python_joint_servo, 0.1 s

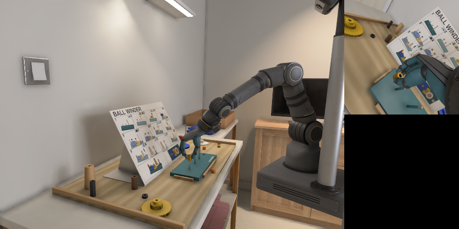R joints -61 19 -1 102 -31 28 49, 333 427 103, 0 1 -100, 81 59 1, 10, tips 13 28 104, 20 50 105, 5 51 105. Torso joints 440. Base. Camera -215 1056 391, 71 -69 -15, -70 -72 1
arm.servo_j([-1.072, 0.329, -0.009, 1.772, -0.548, 0.496, 0.856])
arm.gripper.move(0.010)
arm.move_thumb(0.013, 0.028, 0.104)
arm.move_index(0.020, 0.050, 0.105)
arm.move_middle(0.005, 0.051, 0.105)
torso.move(0.440)
base.move(0.000, 0.000, 0.000)

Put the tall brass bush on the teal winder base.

arm.servo_j([-0.982, 0.266, -0.007, 1.775, -0.476, 0.548, 0.756])
arm.gripper.move(0.000)
arm.move_thumb(0.014, 0.039, 0.100)
arm.move_index(0.019, 0.045, 0.104)
arm.move_middle(0.005, 0.045, 0.103)
